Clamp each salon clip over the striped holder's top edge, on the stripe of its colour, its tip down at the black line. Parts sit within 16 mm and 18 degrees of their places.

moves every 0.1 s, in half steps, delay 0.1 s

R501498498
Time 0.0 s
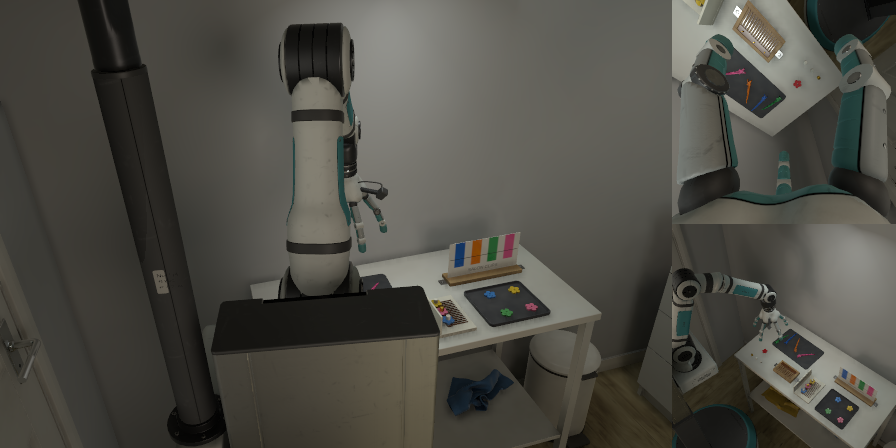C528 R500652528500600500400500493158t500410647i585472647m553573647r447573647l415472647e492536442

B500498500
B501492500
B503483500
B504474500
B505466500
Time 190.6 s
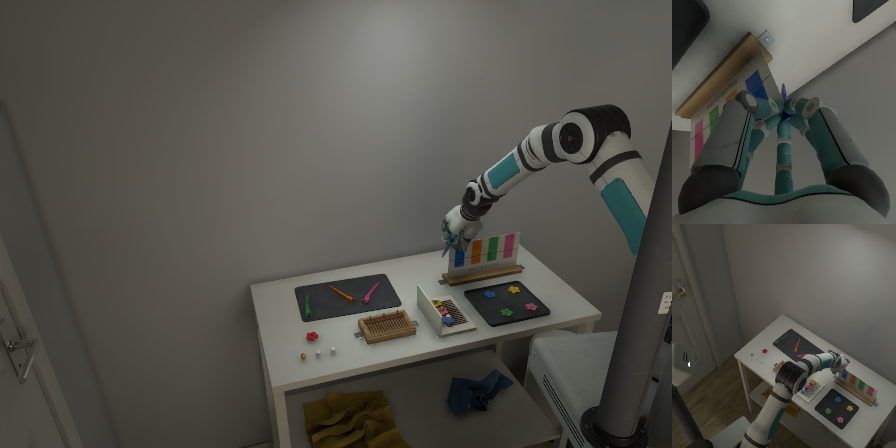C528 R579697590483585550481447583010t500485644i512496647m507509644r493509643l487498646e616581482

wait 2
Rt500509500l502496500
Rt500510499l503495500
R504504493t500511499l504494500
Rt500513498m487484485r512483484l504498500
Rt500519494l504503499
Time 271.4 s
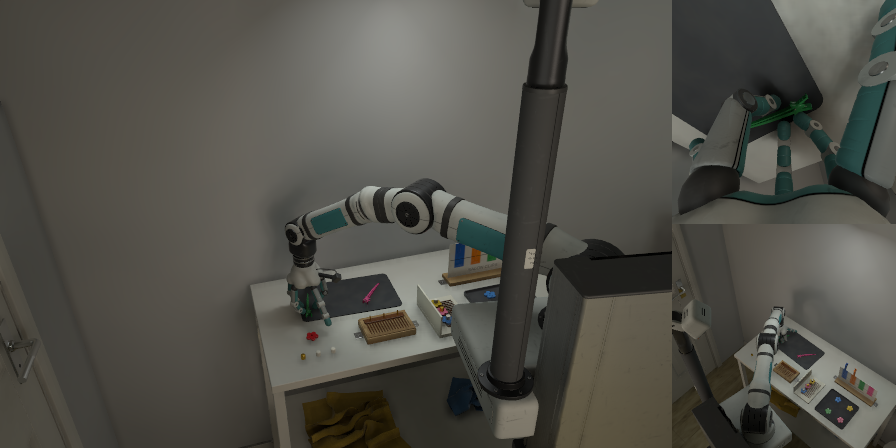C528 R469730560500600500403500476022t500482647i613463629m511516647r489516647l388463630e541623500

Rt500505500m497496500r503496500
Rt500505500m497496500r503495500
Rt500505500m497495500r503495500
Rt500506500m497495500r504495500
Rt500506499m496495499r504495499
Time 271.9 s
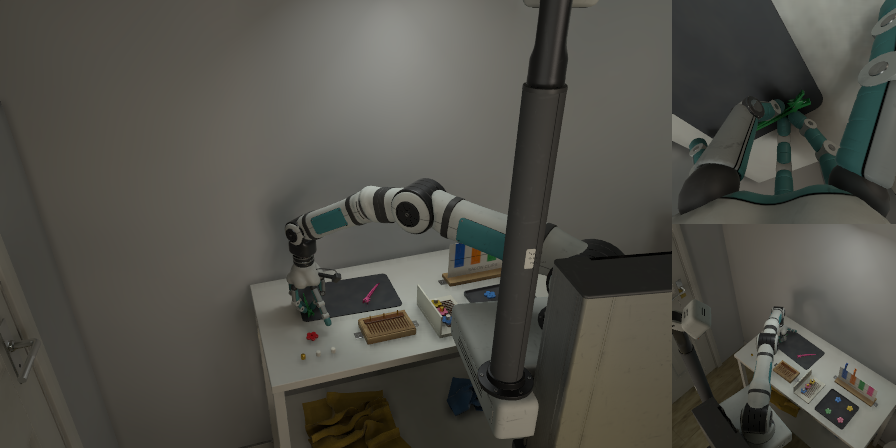C528 R469729560500600500403500476009t500488647i613463629m508510648r492511648l388463630e541623500

Rt500502498m498498498r502497498
Rt500505496i497501503m497495496r504495496l501501501
Rt500506496i494502505m496495496r504495496l505502504
Ri494502505l507502506
Rt500507497i494502505l506502505
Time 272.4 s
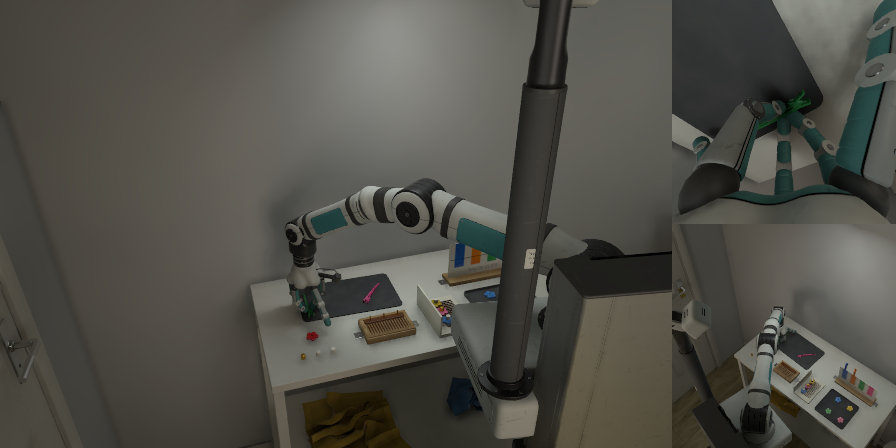C528 R469730560500600500403500476007t500489647i608465633m507509647r493510647l394466635e541623500

Ri494502505l503501502
Ri494502505
Ri494502504r503495497
R502480494i494502504m497495497l498499498
R500456487
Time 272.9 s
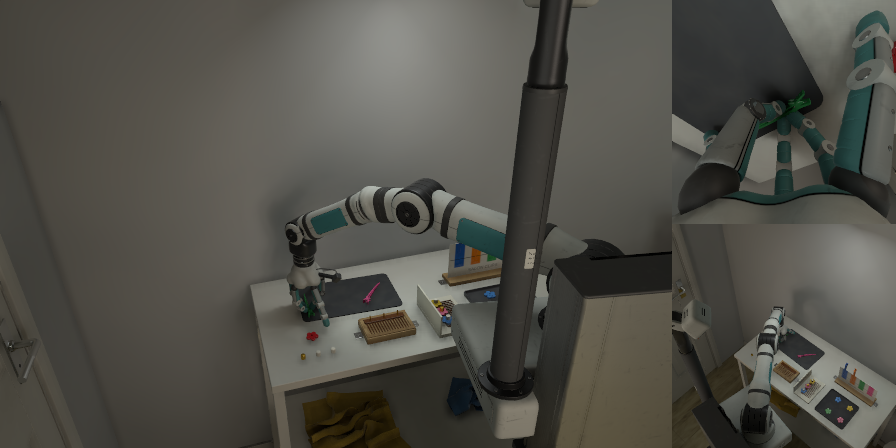C528 R469728559500600500403500476007t500489647i599468640m507510647r493510647l402468641e541622500

R495448454500502500500i495502503
R489460407498502496500
R485472378
R483480371
R485488372
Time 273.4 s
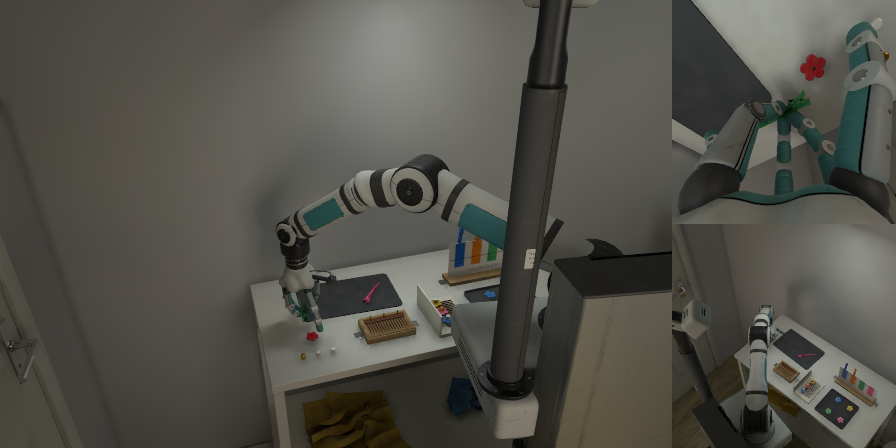C528 R466719535502600500403502477007t500489647i595469642m507510647r493510647l403468642e539603488

R485496372500498500500
R485504372
R483512374499498502500
R485522381500496503500
R488532390500496503500
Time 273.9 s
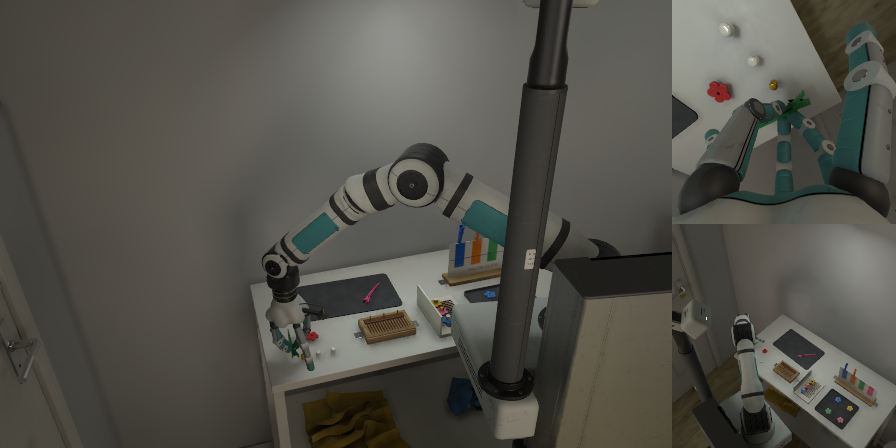C528 R461722500501600500403501475007t500489647i595469642m507510647r493510647l403468642e535594472

R492538428
R498544472
R501532496
hold
hold
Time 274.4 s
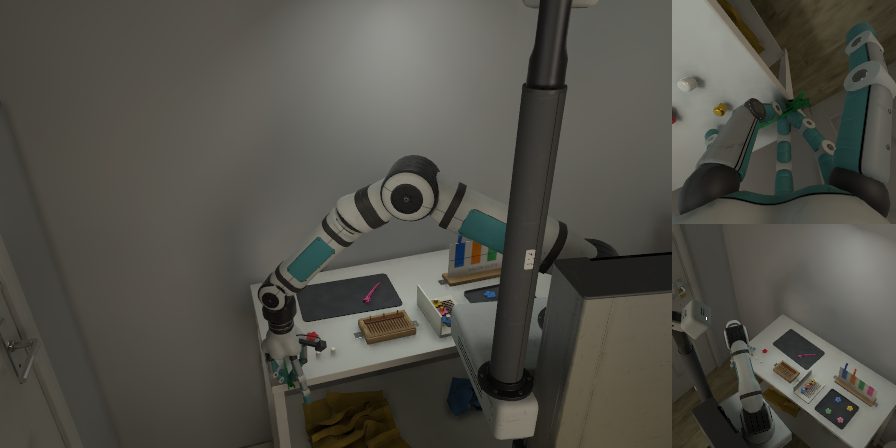C528 R460731491500600500403500474007t500489647i595469642m507510647r493510647l403468642e532598468

hold
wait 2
R503500500
hold
hold
Rt500504497i499500500m498497498r502497498l497499498
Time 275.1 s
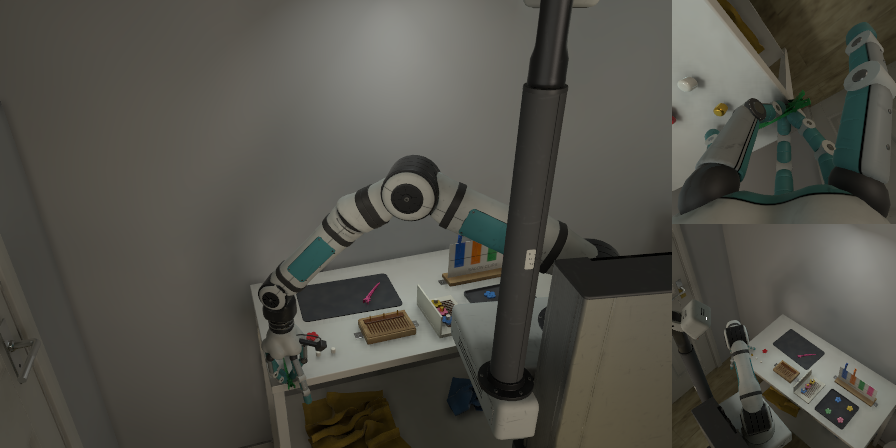C528 R460731491500600500403500474007t500489647i595469642m507510647r493510647l403468642e532598468

Rt500501500i499500500m500499500r500499500l499500500
Rt500499500i501500500m500501500r500501500
Ri501500500r499501500
Rt500499500m501501500
Rt500499500m501501500r499501500l501500501
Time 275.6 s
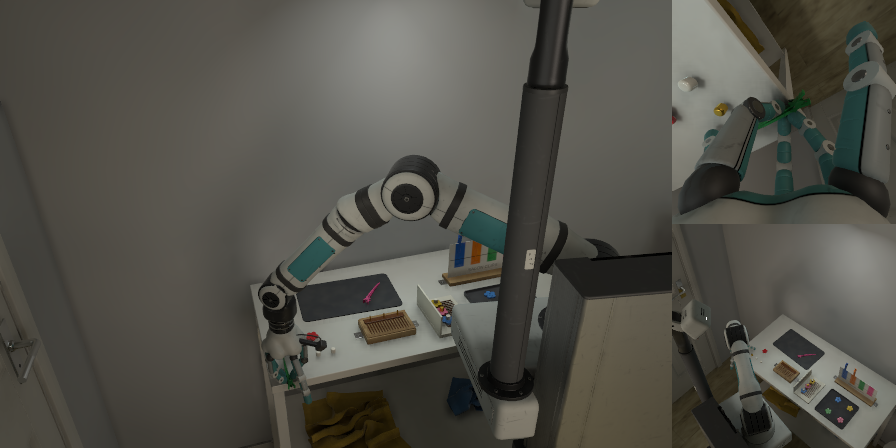C528 R460731491500600500403500474009t500488647i595469642m508511647r493511647l402468641e532598468

Rt500495500i501500499m503503500r497503500l500499500
Rt500493500i508497495m504505500r496505500l494498495
Rt500493500i513496491m504505500r496505500
Rt500495500i512496491m503504500r497504500l489497491
R501494498i510497492m502503500l490497492
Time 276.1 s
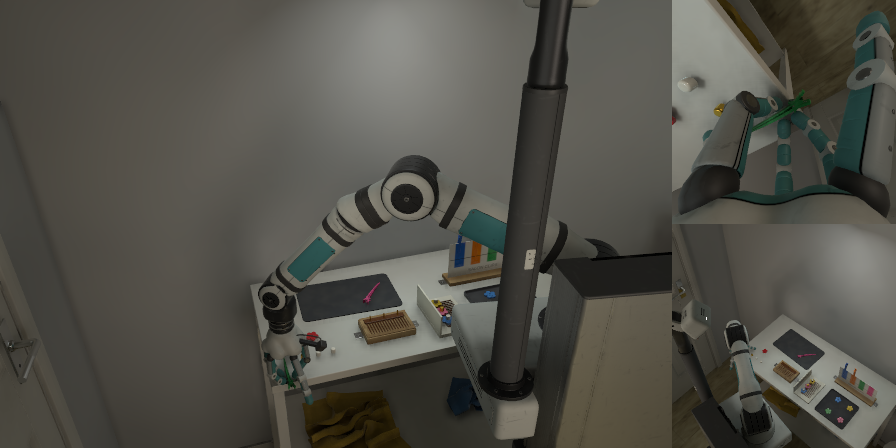C528 R460731491500600500403500474021t500482647i605466635m511515646r489515646l400467640e532598468

R501480498i507497494m501501500l488496490
R503468497t500504499i503499497m498497499r502497499
R505464491t500501500m499500500r500499500
R505468488t500502500i501500499m498498500r501498500l496499496
R503482490t500502499i501500500m499499499r501498499l498500498
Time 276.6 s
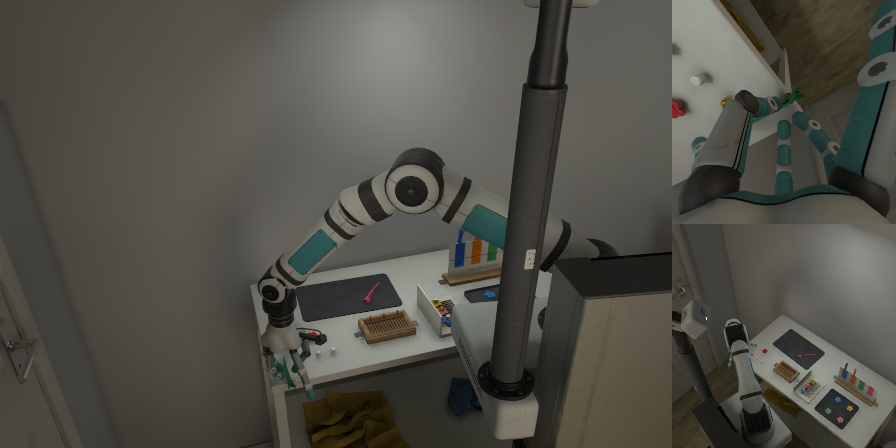C528 R460724489500600500403500474020t500482646i611464630m511515646r489515646l389464631e534593467

Rt500500501i502499499m501500500r500501500
Rt500501500m500499500r501500500l498499498
Rt500503498i498500501m498498499r502498499l499499499
Rt500503498i497501503m498498499l500499500
Rt500489504i494502505m506509504r493509504l505501504
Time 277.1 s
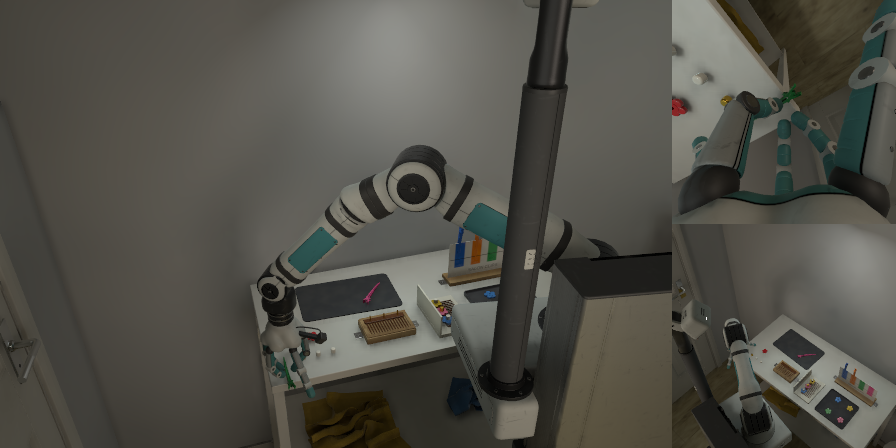C528 R460723489500600500403500474015t500486645i609464633m509513645r491513645l390464632e534593467

Rt500468508i488504508m522530508r478530508l513504509
Rt500442506i485505510m535548505r467545506l516506511
Rt500443498i481506510m534546498r466546498l518506510
Rm522530495r478531495l514505507
Rt500479494m513518494r486520493
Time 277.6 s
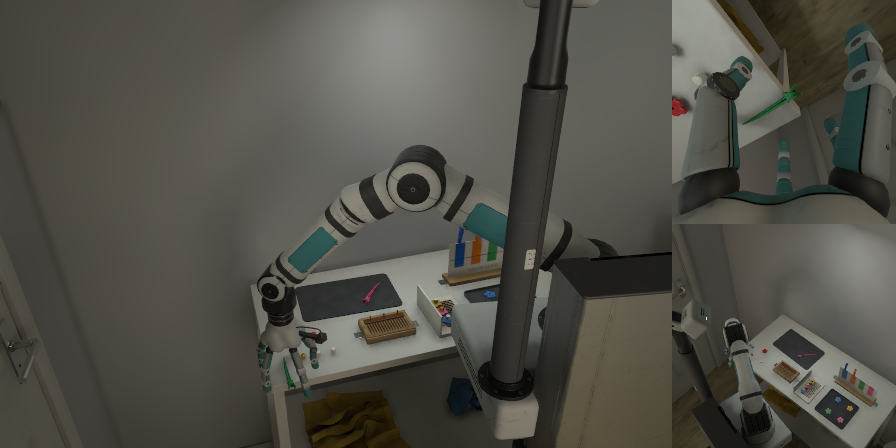C528 R460724489500600500403500474142t500420650i588471645m546564650r454563651l411471645e534593467

Rt500490497
hold
Rt500497499r498502499
Rt500498499
R503496497504500498500t500505500i497501500m499499499r501498500l502501500
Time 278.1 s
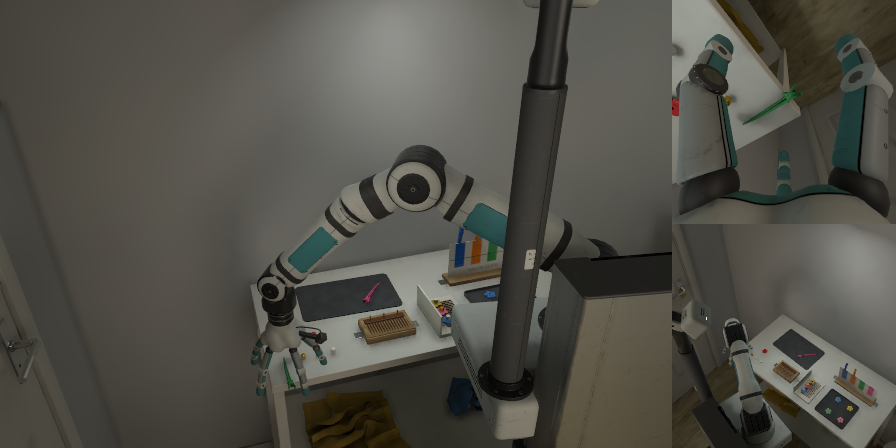C528 R460724489500600500403500474158t500409646i586472646m553572647r447573646l415472647e534593467

R504492493515504492500t500510500i494502500m497496499r504494500l506502500
R504486485528508485500t500512500i491503500m495493500r506492500l508503500
R506482477545512483500t500510500i490503500m494492500r506492500l509503500
R508480472560514485500t500507500i490503500m494492500r506492500l510503500
R508478472570512494500t500505500i490503500m494491500r506492500l510503500
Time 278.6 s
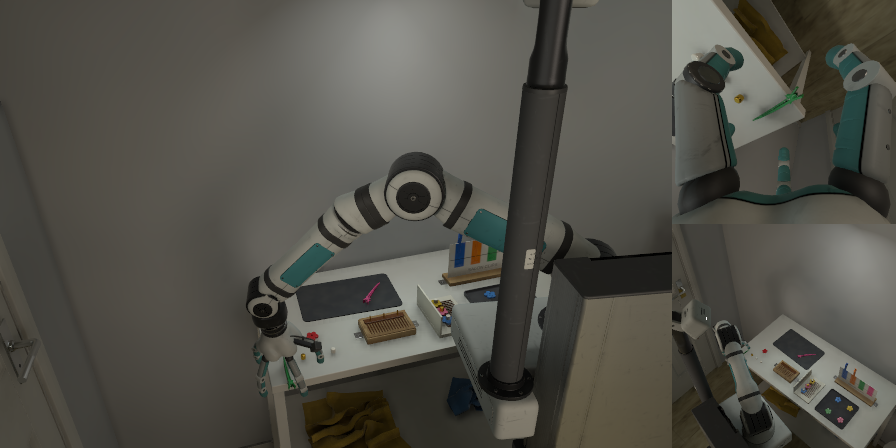C528 R462720486514594531403519486137t500424647i573476647m545563647r455562647l426476647e530594455

R506478474576508503500t500504500i490504500m494491500r506491500l510503500
R509480474575504513500t500505500i489504500m493491500r507491500l510503500
R511482475573496522500t500506500i489504500m493491500r507491500l510503500
R511482478568488531500t500507500i489504500m493491500r507491500l510503500
R512484479563482537500t500508500i489504500m493491500r507491500l511504500
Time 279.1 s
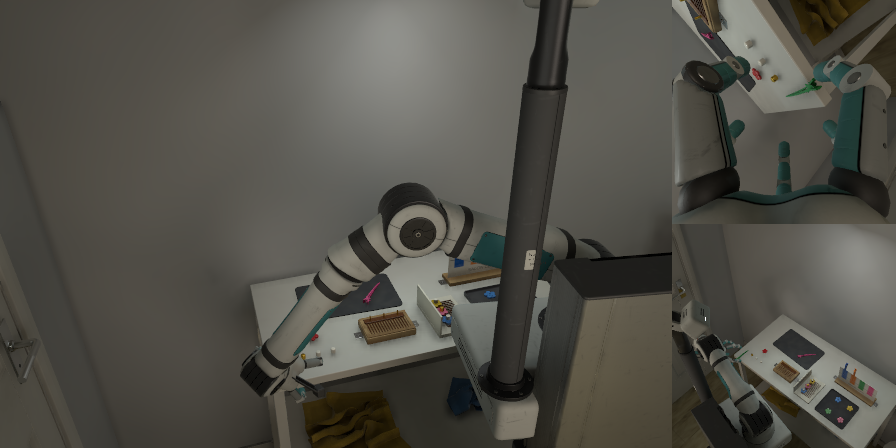C528 R463714481502555584400507497109t500433647i557482647m536549647r465549647l441481647e527600435

R512484479556474545500t500508500i489504500m493491500r507490500l511504500
R513486482547468547500t500509500i489503500m493490500r507490500l511504500
R512488486532468540500t500509500i489503500m493490500r507490500l511503500
R508490491518474531500t500509500i489503500m493490500r507490500l511503500
R505494497509486518500t500509500i488504500m493490500r507490500l511504500
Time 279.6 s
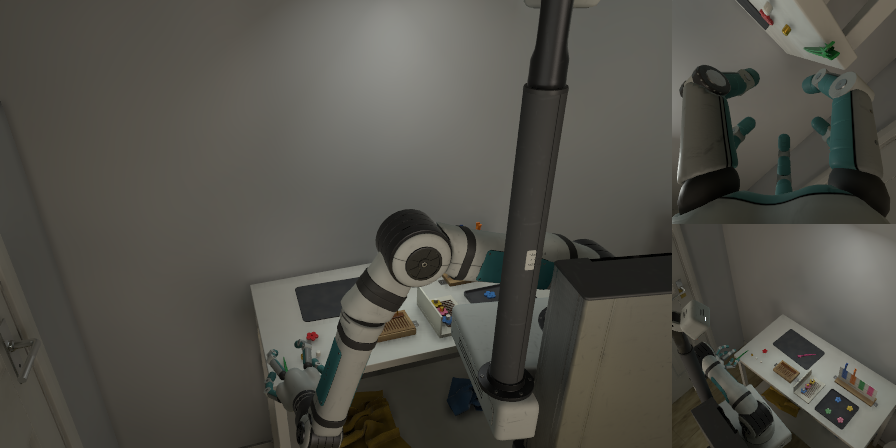C528 R465709476465515592408475469077t500447647i541487647m525535647r475535647l457486647e526606427

Rt500510500i488504500m493490500r507490500l511504500
Rt500511500i489504500m493490500r507491500l511504500
Rt500511500i495502500m497495500r503495500l506502500
Rt500511500i496501500m497496500r503496500l506502500
Rt500511500l504501500
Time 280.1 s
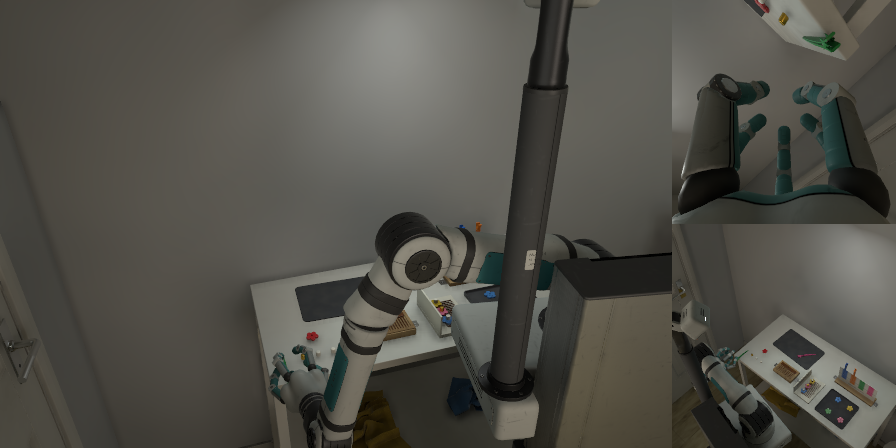C528 R465709476463513592409473467048t500463647i528491647m518524647r483524647l470490647e526607426

Rt500503499i495501498m497496498r503496498l505502498
R502498504t500510496i484505493m490486493r510487493l517505493
Rt500503500i500501500m500500499r499500500l501500500
Rt500503499i498501499m499498499r501498499l503501499
Rt500509497i491503495m495493495r505492495l509503495
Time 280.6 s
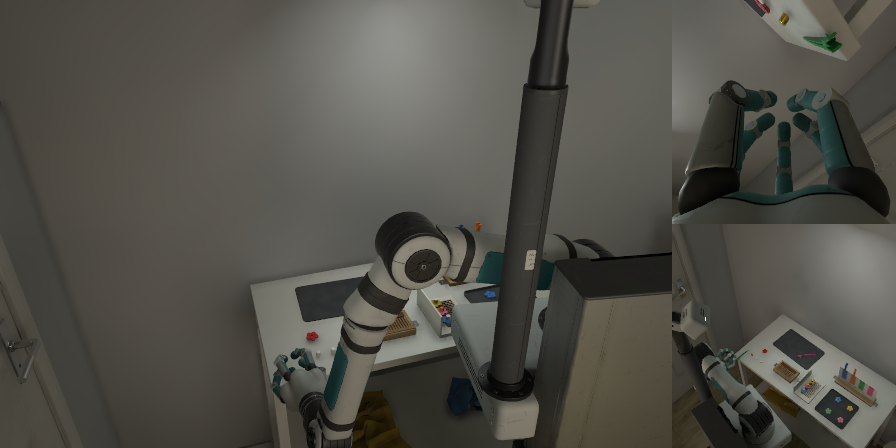C528 R465709476463513592409474467033t500472646i522493645m513518644r487518645l479493645e526607427

Rt500500501i505498502m503504502r497504502l495498502
R502510501
R502532501501498498500l490497504
R502558501501498496500
R502576504502500494500
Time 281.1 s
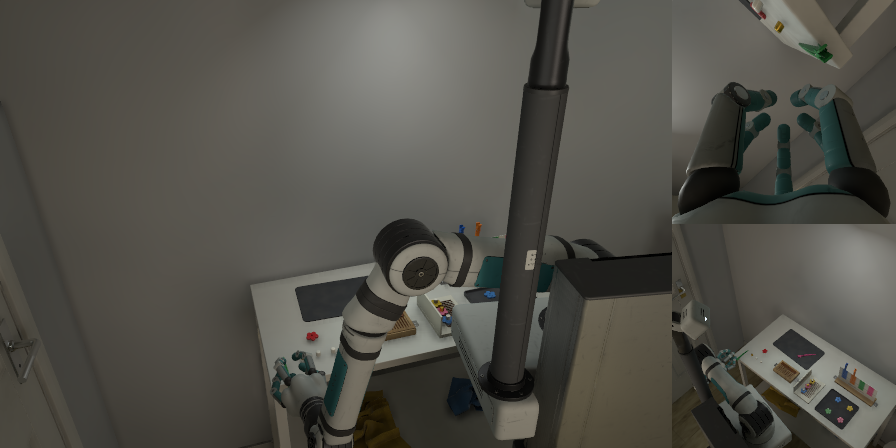C528 R465716476463513592409475466038t500472646i526492646m516522646r484522647l474492646e524613426

R499578510
R497568519500498497500
R495548525
R495528527
R496512520
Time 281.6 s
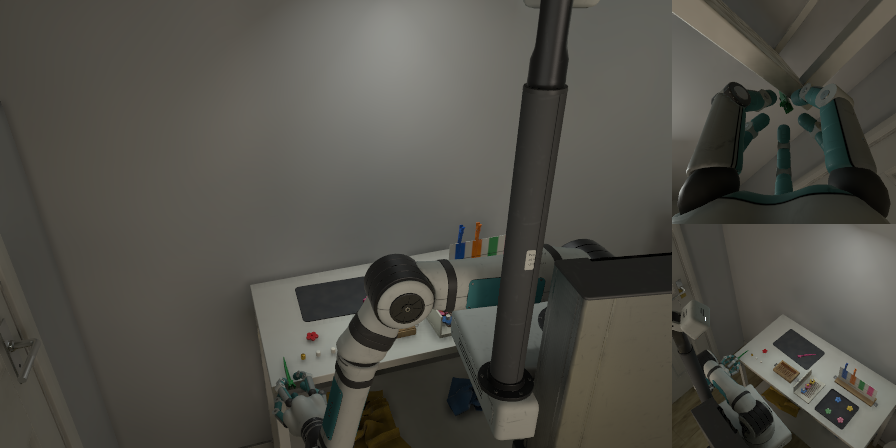C528 R463732481463513592409478466039t500472647i526491646m516522646r484522647l474492647e521628429

hold
R502498501
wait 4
R501498498
hold
hold
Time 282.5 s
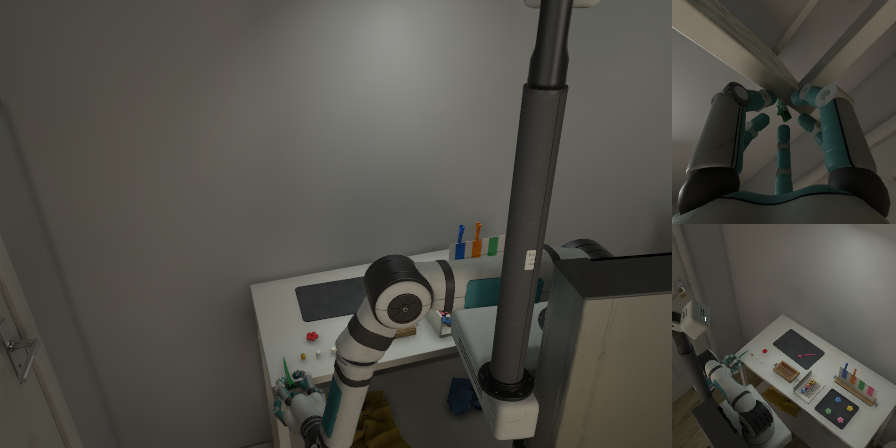C528 R463733482462513592409478466039t500472647i526491646m516522646r484522647l474492647e521628430

hold
Rt500503500i497501500m498498500r502497500l503501500
Rt500507500i494502500m496495500r504494500l506502500
Rt500510500i491503500m495492500r506492500l509503500
Rt500505500i495502500m497496500r504496500l505502500
Rt500505500i495502500m497496500r504496500l505502500
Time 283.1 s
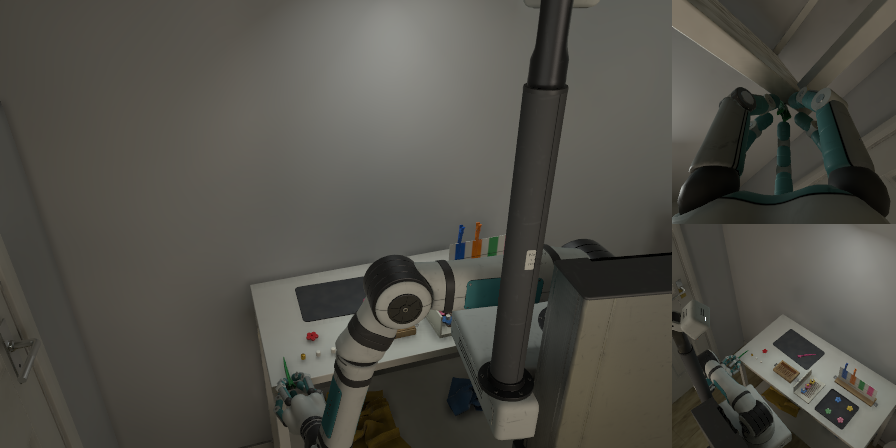C528 R463733482462513592409478466023t500481647i519494647m512516647r488516647l481494647e521628430

Rt500502499i497501499m498498499r502497498l503501499
Rt500506497i493502496m496494496r505493496l508502496
Rt500501500i498501500m499498500r500499500l502500500
Rt500501499i497501499m499498499r501498499l503501499
Rt500505498i495502498m496496498r504495497l505502498
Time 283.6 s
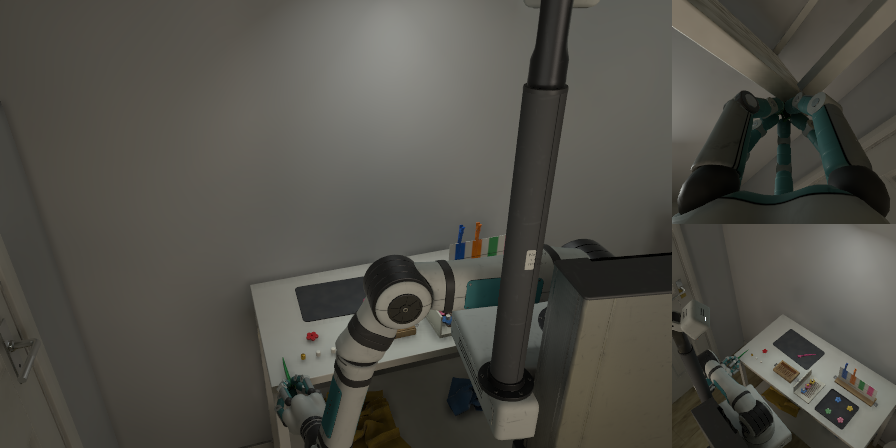C528 R463733482462513592409478466016t500483646i515495646m510513646r491512646l486495646e521628430

Rt500508496i490503494m494492494r507491494l509503494
Rr506492495
Ri495501497m496493496l505501497
Ri496501498m496494497l502500499
Rt500508496
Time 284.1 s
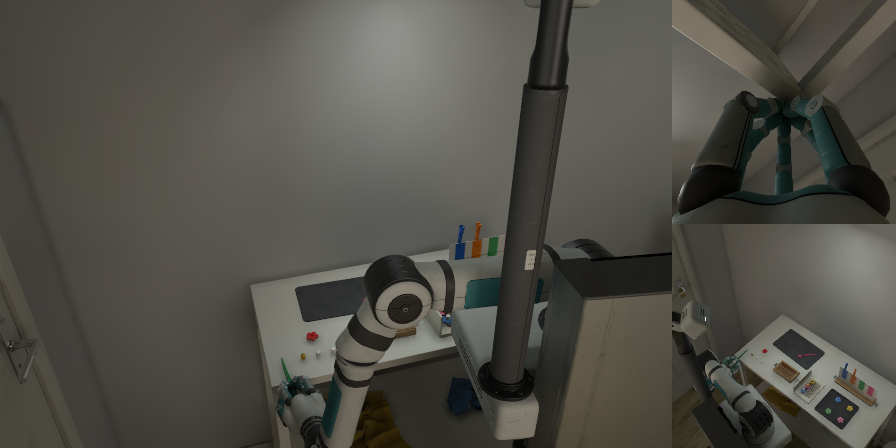C528 R463733482462513592409478466012t500484646i510497643m508511644r492510645l491497642e521628430

hold
hold
R500478503t500512493i491502494m493490492r508489492l507501496
R499458507t500513492i489503493m492488491r509487491l509502495
R495446525
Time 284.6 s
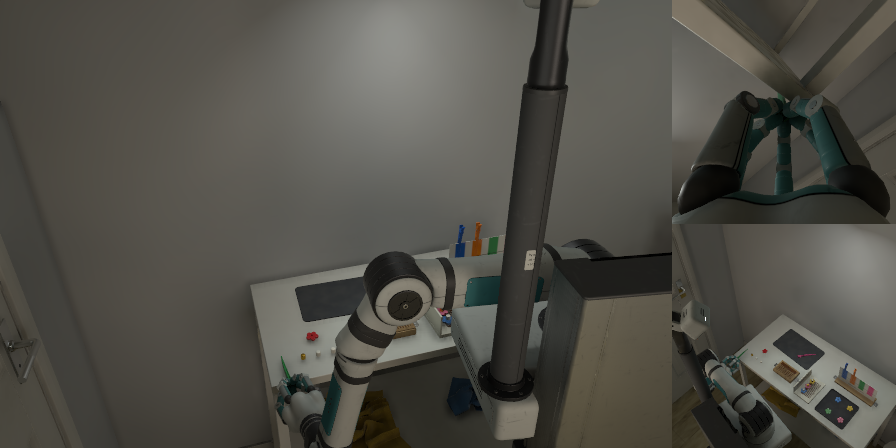C528 R463728483462513592409478466011t500485645i509497642m507511644r493510644l491497642e521624431

R492444543i491503494m493489492
R491452548
R491466539i491502495
R495480522l508501496
hold
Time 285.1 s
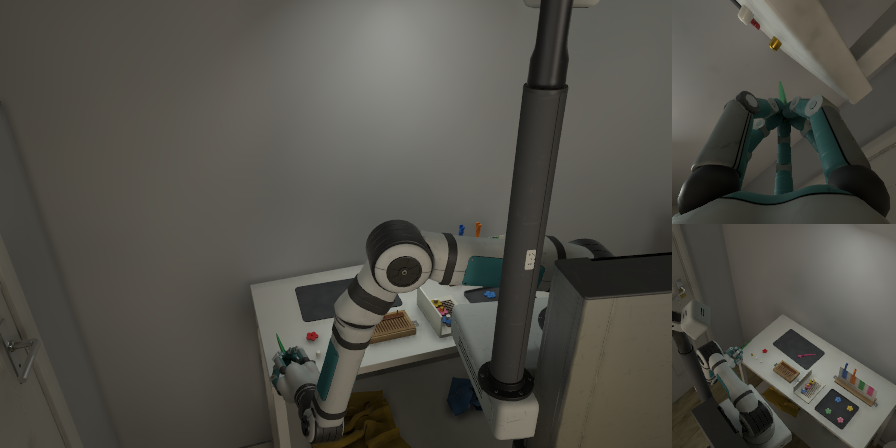C528 R460718493462513592409478466011t500485645i509497642m507511644r493510645l491497642e522615438

R503498500502500501500
hold
hold
Rt500516490i488503492m492486490r510485488l511502493
Rt500517490i486504491m491485489r511483487l512502492
Rt500518489r511483486l513502492
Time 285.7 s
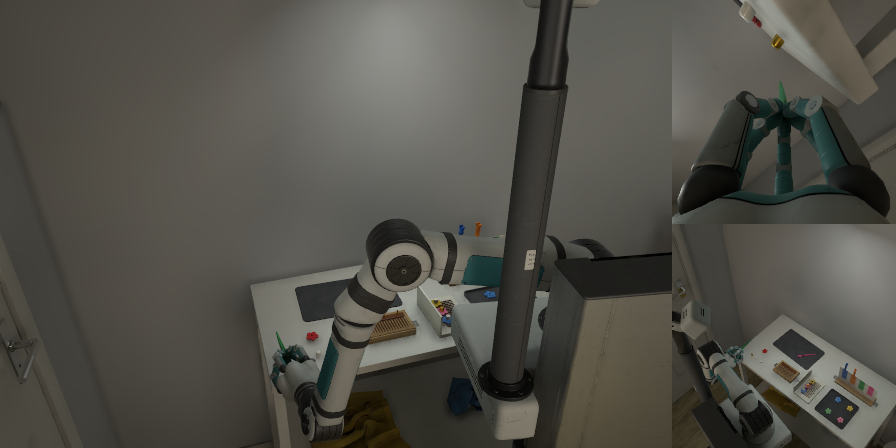C528 R460718493462512592409478466011t500485645i509497643m507510644r493510644l491497643e522615438

hold
Rm491485489
hold
Rt500519487i484504489m490483487r512482484l515502490
Rt500520486i483504488m489482486r513481483l516503489
Rt500521486i482505487
hold
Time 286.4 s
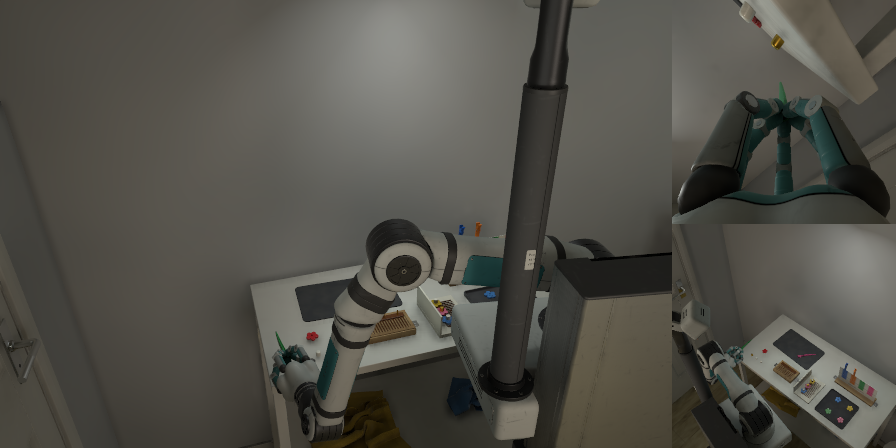C528 R460718493462512592409478466010t500485645i509497643m507510644r493509644l491497643e522615438

hold
R521488512498506493500
R546474526496512486500
R570462541494518479500
R588452551495524475500
R597448555492526475500
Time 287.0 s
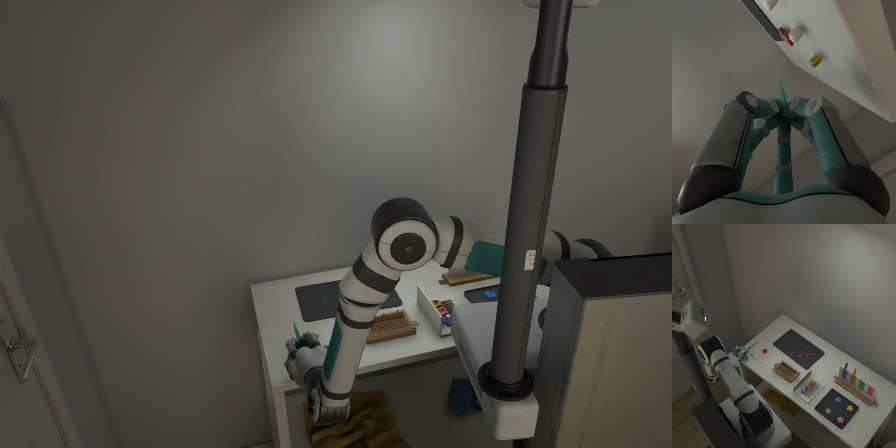C528 R475711501477520595403491478010t500485645i509497643m507510644r493509644l491497643e526602442

R600448555488528477500i482504487r513480483l517502488
R600448555487530478500
R599448557487530481500
R599448557486532486500
R600448558485534490500
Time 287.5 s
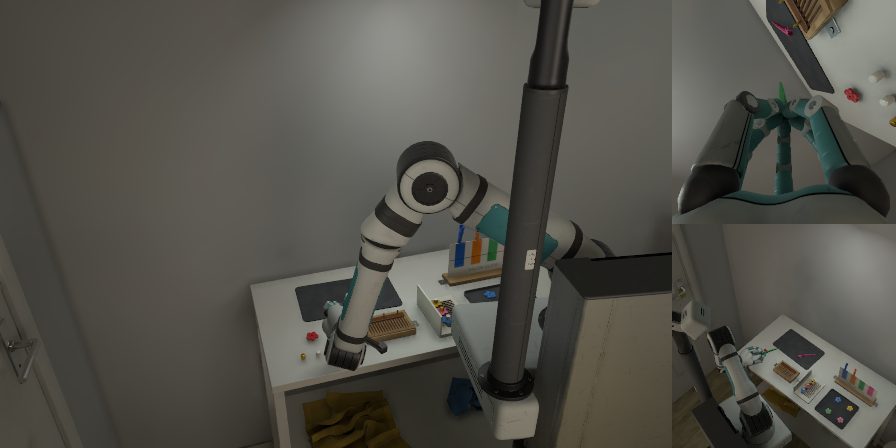C528 R502697516507534594400508505010t500485645i509497643m507510644r493509644l492497642e538582452

R600452558484534491500
R602454559482534493500
R602460559481536497500t500522485i482504488m490482487l516501489
R605466559482538500500
R606474560483538501500
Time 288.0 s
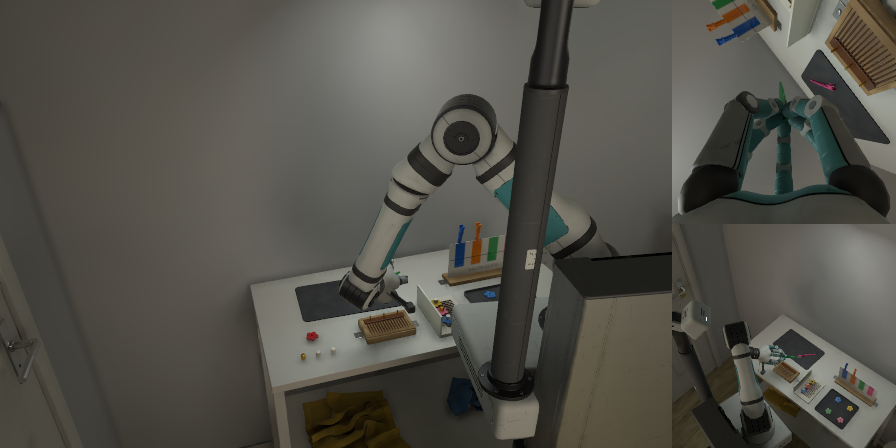C528 R531686532538548579407516534010t500485645i509497643m507510644r493509644l492497642e555567464

R606480560485538503500
R608484562485538506500
R606486563485538508500
R608488562487540510500
R608488562488540511500
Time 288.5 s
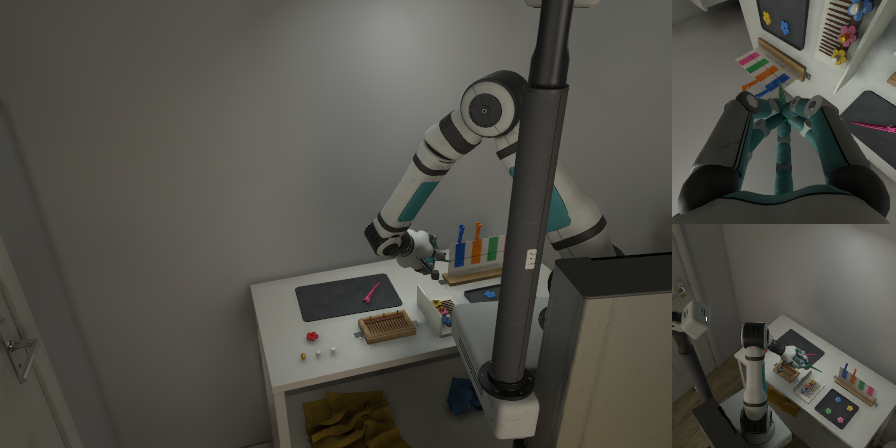C528 R561683549558562553425518563010t500485645i509497643m507510644r493509644l492497642e571562476

R608488562490538512500
R609488560493538515500
R609488560494536516500r512481484
R609488560496534517500
R610488559499532517500
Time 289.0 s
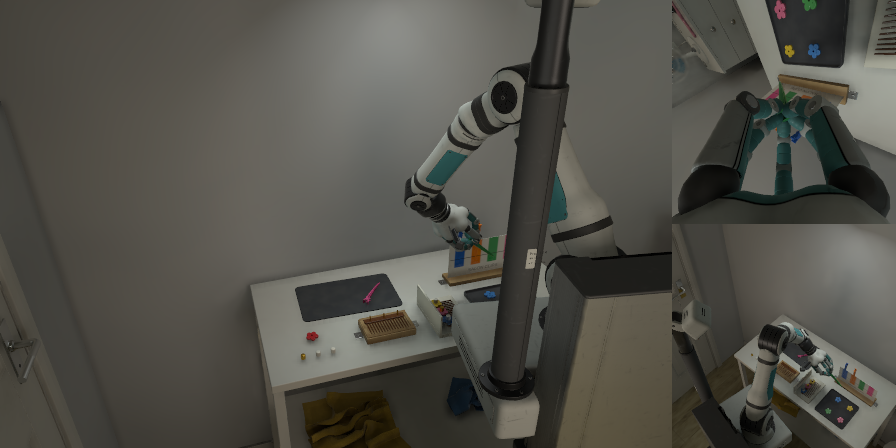C528 R591681566562574525449514585010t500485645i509497643m507510644r493509644l491497642e586561487

R610488559500532518500
R609490560502530520500
R609494563505526519500
R607500566506524518500
R601506569506520518500
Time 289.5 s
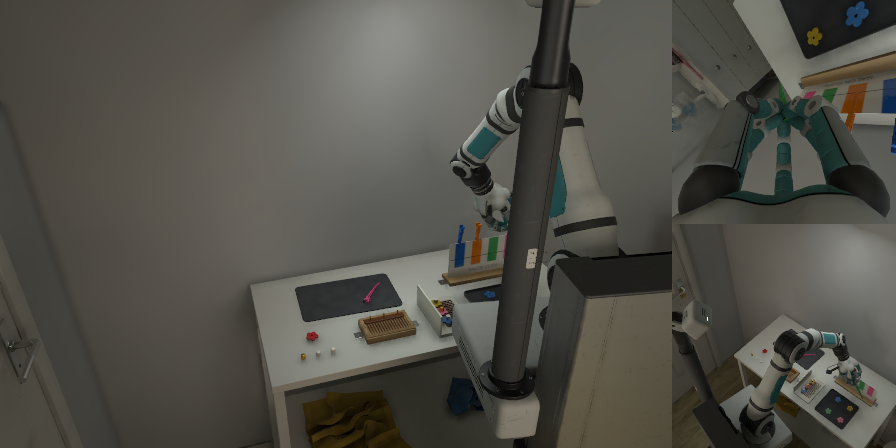C528 R621680583552585510472505596010t500485645i509497643m507510644r493509644l491497642e600565496

R594520574507516516500
R583530578507512516500
R555542572506506515500
R522546561504500514500t500523484i482503488m491482487l516500490
R492540540502496510500
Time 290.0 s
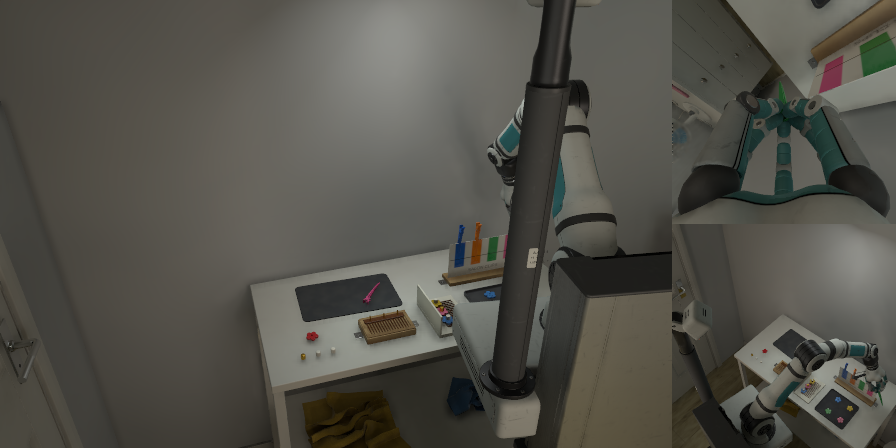C528 R638689604539592509481498598010t500485645i509497643m507510644r493509644l491497643e611578511

R478528520502494504500
R484514507
R493502502502498501500
hold
hold
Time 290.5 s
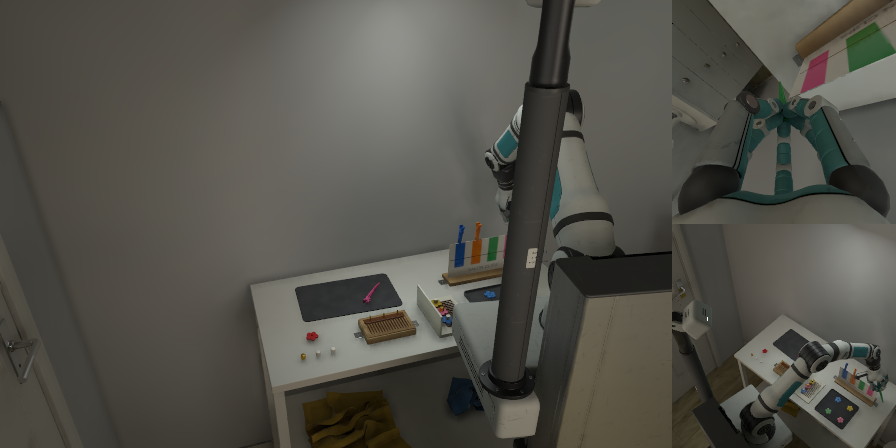C528 R635693607537592511478497598010t500485645i509497643m507510644r493509644l491497643e610581514

hold
hold
R501498496
R500498494
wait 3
R501500498
R500504497t500523483m491483488r511481485l516499490
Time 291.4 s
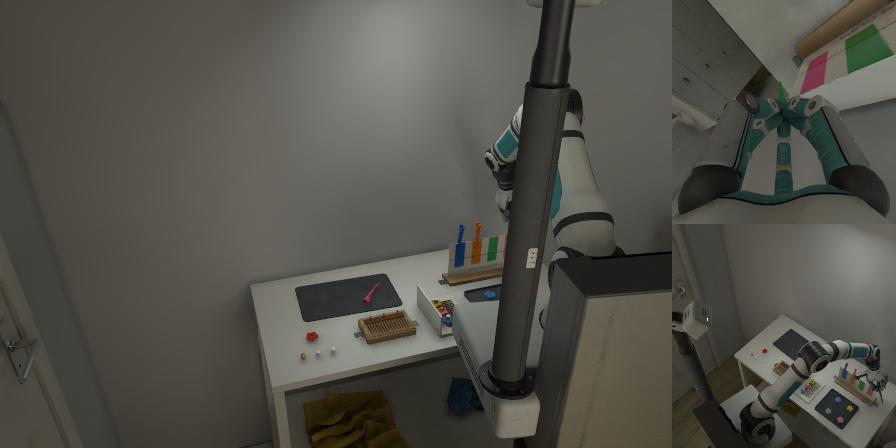C528 R635693607537592511478497598010t500485645i509497643m507510644r493509644l491497643e610581513

R500504497502502501500
R498504496
hold
hold
hold
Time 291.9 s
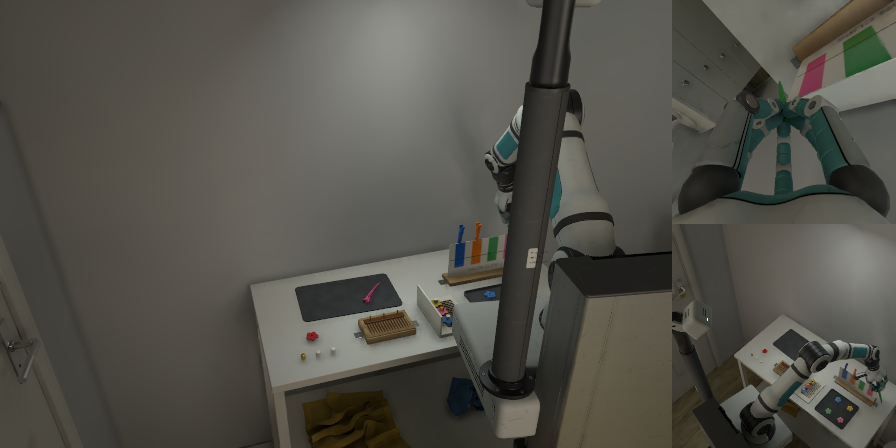C528 R634695606536593511479496598010t500485645i509497643m507510644r493509644l492497643e610581514

R501500498
R500500497
R498500496
R498500496
R498500496
R498500496
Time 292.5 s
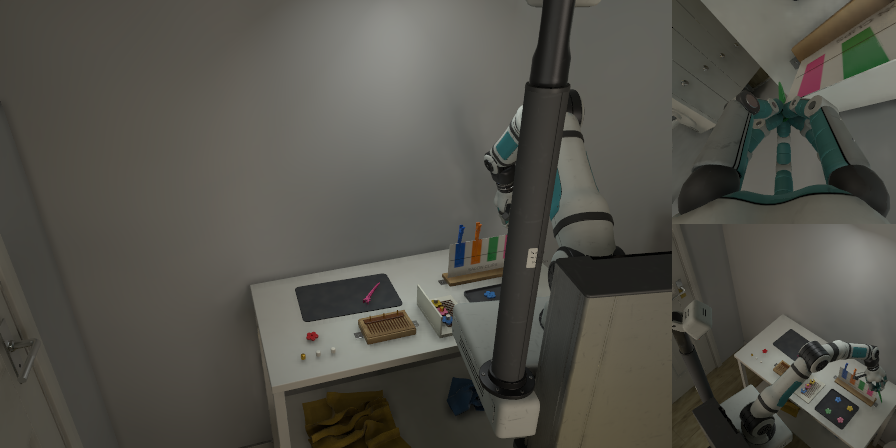C528 R634695606536592511479496598010t500485645i509497643m507510644r493509644l491497643e609581514

R498500496t500524482r511482485l516498490
hold
hold
R498500496
hold
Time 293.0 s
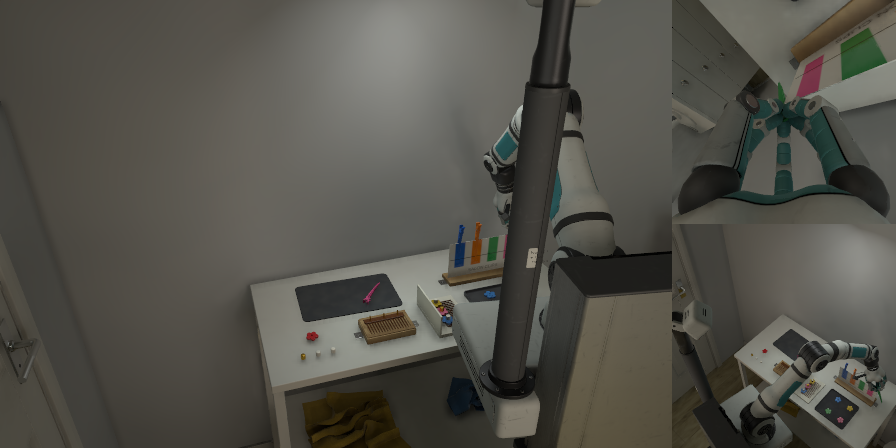C528 R633695606536592511479496598010t500485645i509497643m507510644r493509644l491497643e609581514

R498500496499498502500
R497500495497496500500
R497500495493488499500
R498500496488480498500
R497498497487474497500
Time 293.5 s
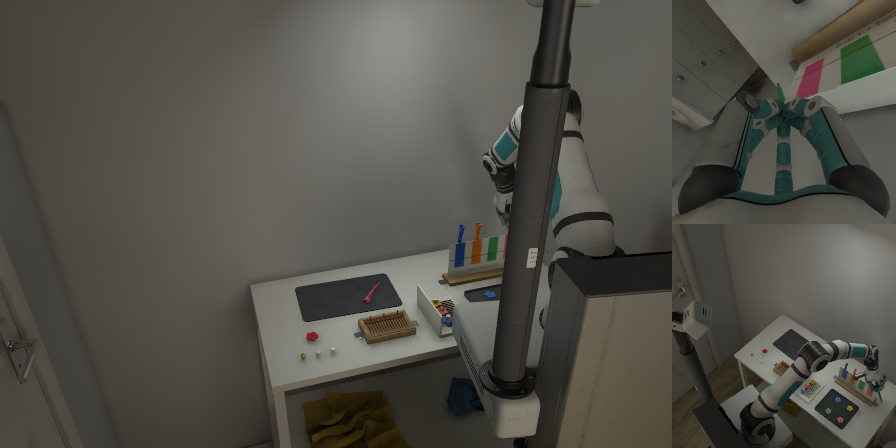C528 R633695606536593510470501596010t500485645i509497643m507510644r493509644l491497643e609581514

R495496496487474497500
R495494496490482499500
R494494495494492500500
R494492495i482501488m493482488
R492490494
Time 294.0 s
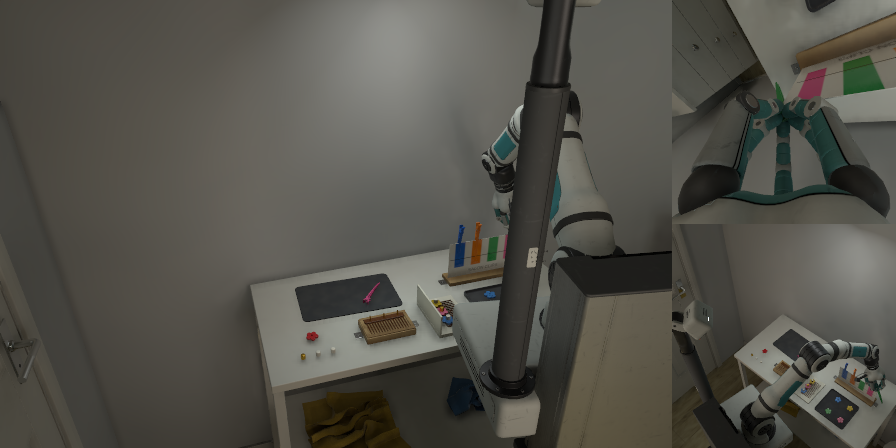C528 R632695606536593509458508590010t500485645i509497643m507510644r492509644l491496643e609582514

hold
hold
hold
hold
R501496496498498506500r512483486l517500490
R504496495498498512500
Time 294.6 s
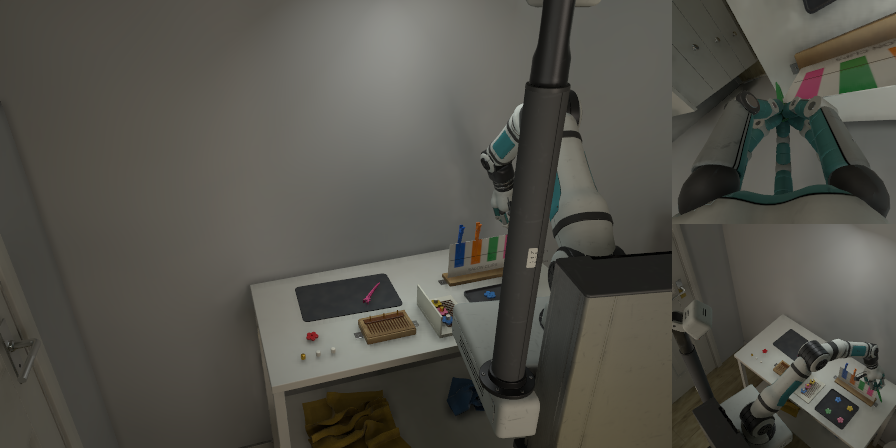C528 R632694606536593509458508590009t500485645i509497643m507510644r492509644l491496643e609581514

R508496496496498520500
R510496498495500527500
R511496499494500529500
R511496499494500526500
R510496498494500523500
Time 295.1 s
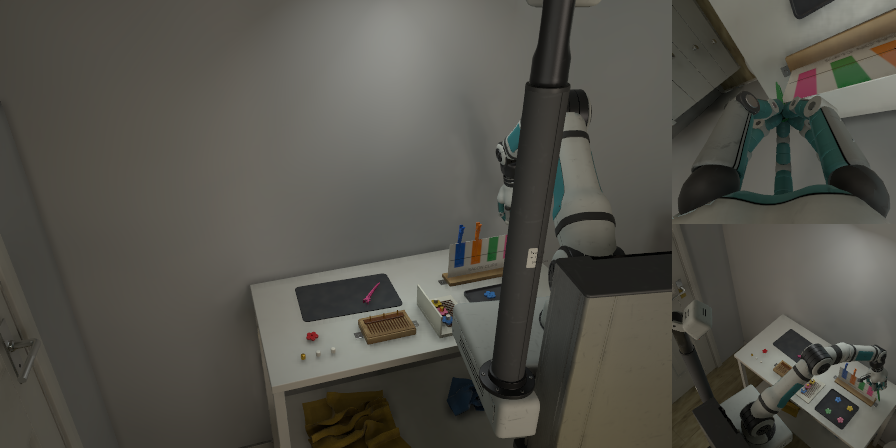C528 R633694606516599506456502590009t500485645i509497643m507510644r492509644l491496643e615582514

R507496498495498519500
R504496498497498510500
R503498497499500504500t499523483i482500488m494482488r513484486l517501489
hold
hold
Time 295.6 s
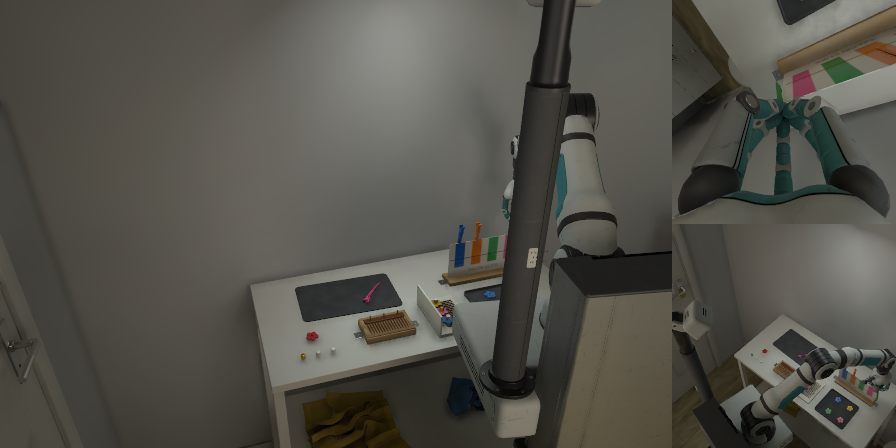C528 R634694606505600503455500589009t500485645i509497643m507510644r493509644l491496643e618583515

R504496498496500507500
R507496498496500515500
R508496499495502522500
R510496498495504525500
R511498499494512523500
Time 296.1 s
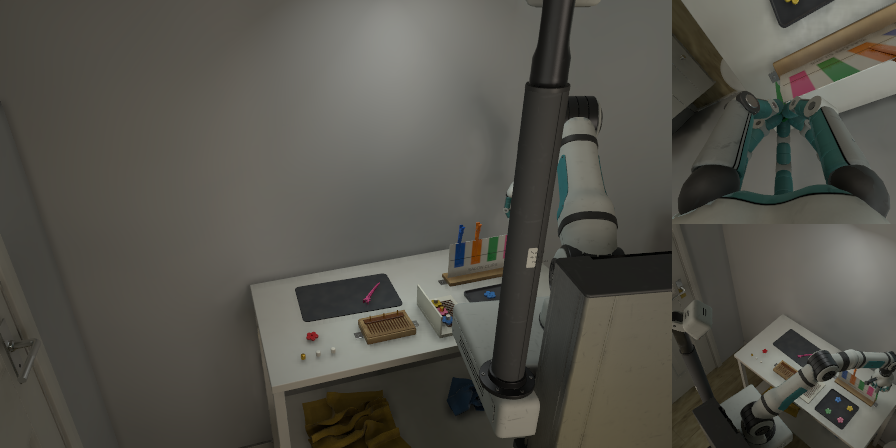C528 R635693606492600500457497590009t500485645i509497643m507510644r493509644l491496643e623587516

R508498499492518522500
R507496498495522519500
R507494498496522515500
R503490497496516507500t499523483i482499488r512484487
R498486496499510502500
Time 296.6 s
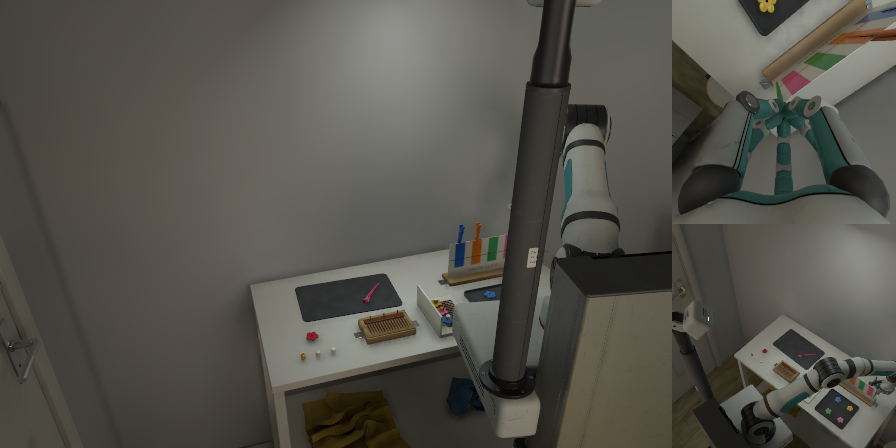C528 R636693607476597497474496596010t500485645i509497643m507510644r493509644l491496643e628591518

R493480496500506497500
R488476495501502493500
R482476493502500488500
R476480491503500487500
R465486489503500490500
